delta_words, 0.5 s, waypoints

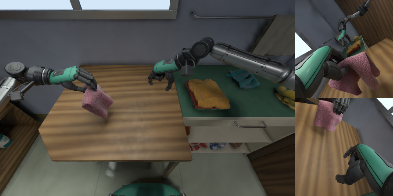R 52 353 377, -6 100 3, -91 -7 41, 39, tips 14 10 124, 15 84 125, 7 43 74, -10 41 66, -22 39 60. L -228 342 340, 59 80 10, -79 60 -12, 7, tips 16 -39 123, 22 -61 125, 5 -59 126, -12 -55 122, -28 -55 109. Base. Head 0 41. Camera 1284, 0 76 65, 100 0 0

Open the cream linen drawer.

R right 1 up 1 near 1 cw 1 open 1t500500500i500500500m500500500r500500500l501500500 L right 8 up 28 near 12 tipleft 1 close 7t503470485i499517493m500513494r500501499l500500500 B500500500
